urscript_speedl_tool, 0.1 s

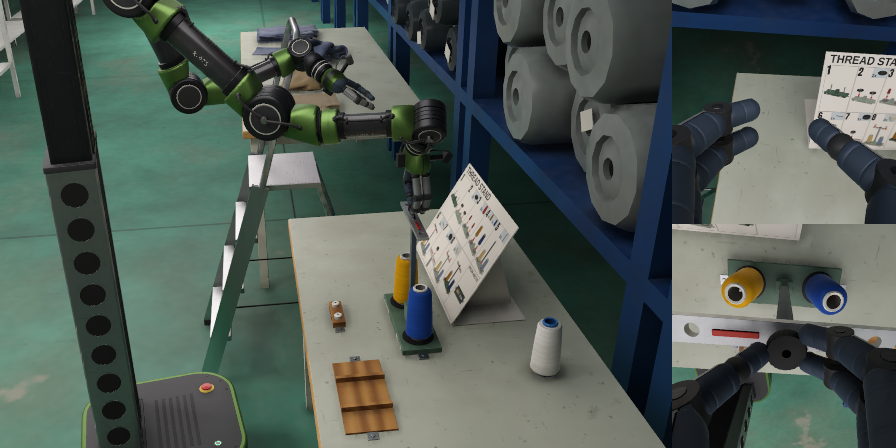R 169 734 1599, 0 100 0, 29 0 -96, 20, tips 0 -19 145, 12 19 146, -12 18 147. L 81 638 2100, 82 57 4, 6 0 -100, 36, tips 0 27 146, 12 -26 146, -12 -26 147. Base. Camera 1802, -1 44 90, 100 2 0

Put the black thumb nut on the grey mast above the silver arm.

speedl(in_tool([0.000, -0.005, 0.012, -0.19, 0.01, -0.09]), a=5) # right
rq_move(245) # right
set_thumb([0.000, 0.000, 0.000]) # right
set_index([0.000, 0.000, 0.000]) # right
set_middle([0.000, 0.000, 0.000]) # right
speedl(in_tool([0.000, 0.000, 0.004, 0.00, 0.00, 0.00]), a=5) # left
rq_move(183) # left
set_thumb([0.000, 0.000, 0.000]) # left
set_index([0.000, 0.000, 0.000]) # left
set_middle([0.000, 0.000, 0.000]) # left
set_base([0.000, 0.000, 0.00])
